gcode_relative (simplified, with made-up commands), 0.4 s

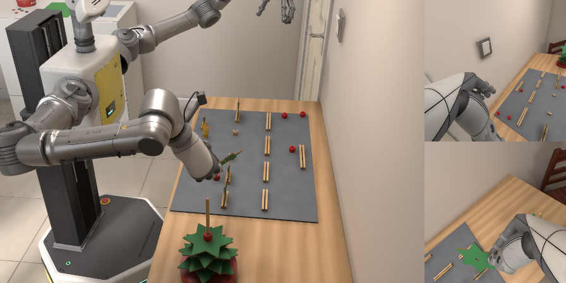R 581 -456 237, 14 75 -65, 56 -60 -58, 0, tips 17 44 134, 19 56 135, 7 49 68, -11 47 60. L 639 331 350, -22 -37 -90, -86 52 0, 104, tips 9 10 133, 25 -112 135, 6 -113 135, -11 -113 131. Base. Camera 749 -1334 893, -16 82 -55, 98 19 -1

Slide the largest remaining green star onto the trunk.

T1 G91 G1 X-24.3 Y-71.1 Z24.2 A17.0 B9.9 C-15.2 S0.6
T2 G91 G1 X-0.1 Y-0.3 Z0.2
